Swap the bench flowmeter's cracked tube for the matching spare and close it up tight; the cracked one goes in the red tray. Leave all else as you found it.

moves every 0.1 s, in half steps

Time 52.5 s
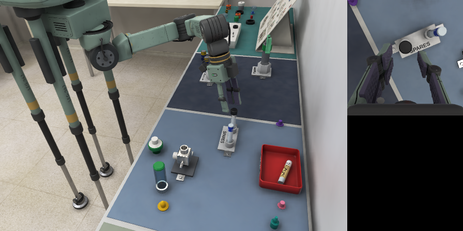C538 R535634429521596482435500424042e504603525

R513568488
R513566488
R512556489
R510544493500500500467
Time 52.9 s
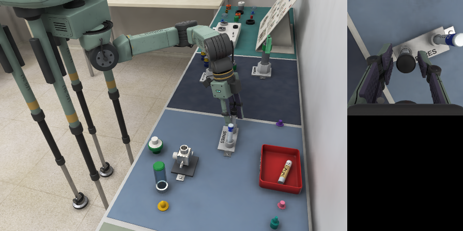C538 R538647427521596482435500424042e505609524

R507526495
hold
hold
hold
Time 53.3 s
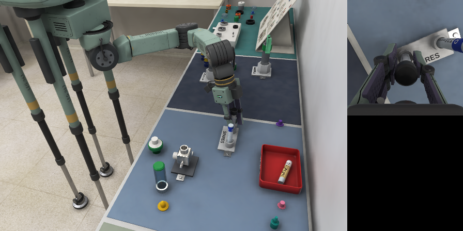C538 R539651426521596482435500424023e505611523

hold
hold
hold
hold
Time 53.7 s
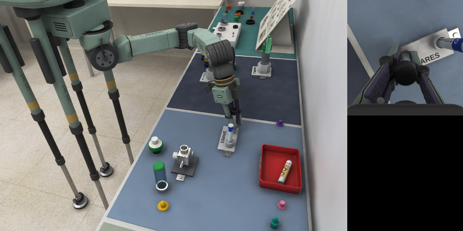C538 R539651426521596482435500424015e505611523

R500478500
R500452500
R499422498e503464490
R495408496e504460485
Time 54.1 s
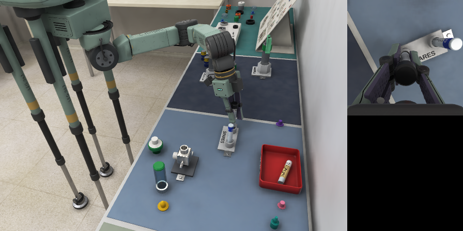C538 R539642426521596482435500424015e505606522

R482406486e506452474
R467418472e505448469
R449442456e507456461
R432464443e510470451
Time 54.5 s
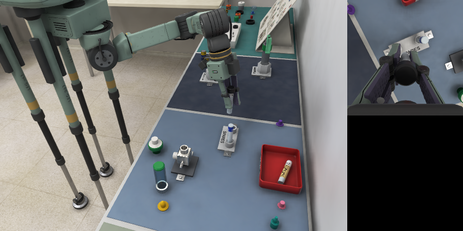C538 R532625421521596482435500424015e506597516

R421484434
R418494430
R420500432
R420500432
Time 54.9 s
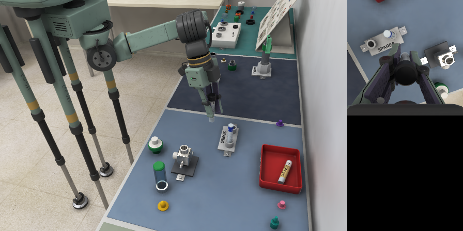C538 R516623408521596482435500424015e508592504

R417500432
R422502435
R434512446
R450522457
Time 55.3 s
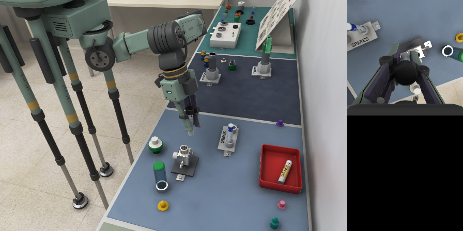C538 R502623396521596482435500424015e508588490

R471534477
R489538491
R499526498
hold
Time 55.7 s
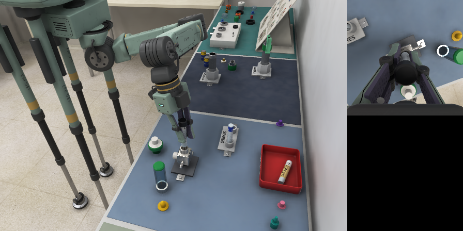C538 R497630391521596482435500424015e509591487

hold
hold
R498502501
R498506501
R498508501
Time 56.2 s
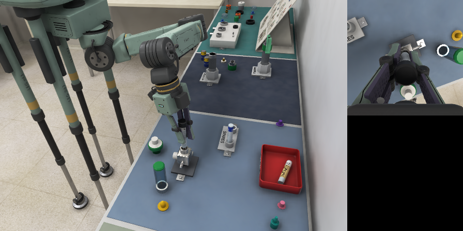C538 R496631391521596482435500424015e509591487

R500510500
R500510500
R500510500
R500510500
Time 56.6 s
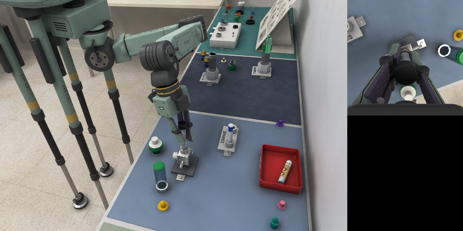C538 R496633391521596482435500424015e509592487

R500512500
R500512500
R500512500e503514500
R500510500
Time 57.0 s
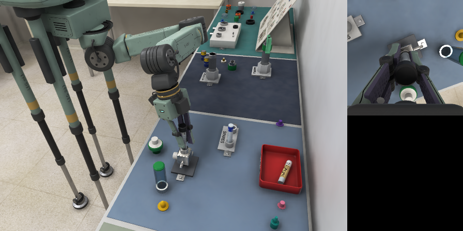C538 R496635391521596482435500424015e509594487

hold
hold
hold
R500500500500500500529
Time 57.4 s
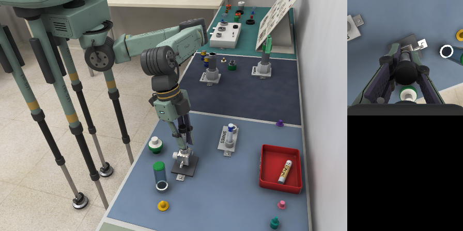C538 R496636391521596482435500424015e509594487

hold
hold
hold
hold
